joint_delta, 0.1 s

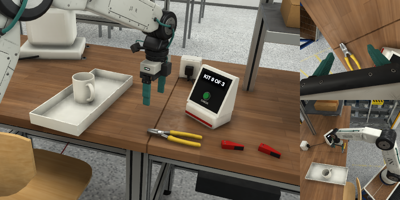R joints -22 26 88 0 66 -101, 827 205 120, 0 0 -100, 84 54 0, 89. Camera 383 -511 551, 45 76 -47, 87 -49 5

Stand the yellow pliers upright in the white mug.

R545515494498490406497
